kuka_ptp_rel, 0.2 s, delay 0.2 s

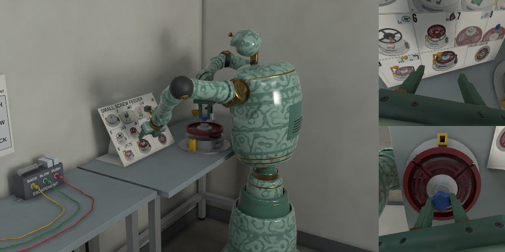R joints 113 11 -101 115 -108 92 -30, 355 6 162, -1 0 -100, 97 25 -1, 33. L joints -16 108 -6 126 36 -16 -115, 478 340 124, 65 -33 -68, -45 -89 -1, 70. Torso joints 284. Base. Camera -764 1918 784, 51 -81 -29, -84 -54 0

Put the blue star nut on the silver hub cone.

R: PTP_REL {A1 -0.42, A2 -0.21, A3 -0.39, A4 -0.25, A5 -0.37, A6 -0.35, A7 0.14}
R: GRIP(0.2)
L: PTP_REL {A1 -0.06, A2 0.01, A3 0.04, A4 -0.04, A5 0.00, A6 0.04, A7 -0.01}
